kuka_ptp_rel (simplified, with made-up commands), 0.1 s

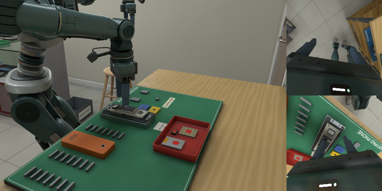R joints 80 110 -93 135 -97 79 25, 238 -416 71, 0 0 -100, -2 100 0, 56. L joints 93 52 -80 103 -85 102 -128, 453 242 195, 0 0 -100, 0 -100 0, 110. Torso joints 402. Base. Camera 65 -1098 383, 31 86 -40, 94 -33 1

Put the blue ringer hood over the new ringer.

R: PTP_REL {A1 -0.81, A2 -1.48, A3 0.81, A4 -0.70, A5 0.05, A6 0.04, A7 -9.13}
